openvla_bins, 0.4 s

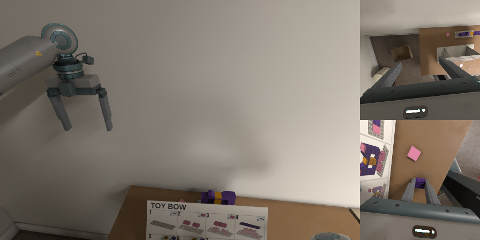R 89 631 473, 0 86 50, 5 50 -86, 31. L -303 21 541, 0 87 50, 100 1 -1, 128. Base. Camera 1568, 0 -86 -50

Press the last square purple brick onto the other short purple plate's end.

125 44 130 128 132 126 41 128 128 128 128 128 128 255 128 128 128
